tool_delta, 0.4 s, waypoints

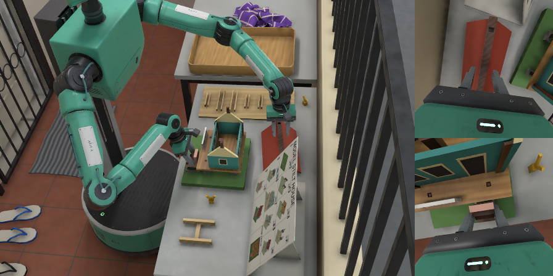R -186 1522 1294, 35 94 -7, -16 -1 -99, 43. L 168 1481 1366, 0 99 -17, -100 1 3, 41. Base. Camera 1595, -6 74 67, 100 8 0

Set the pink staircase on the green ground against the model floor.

R501502504501501500490 L500500500 B500500500
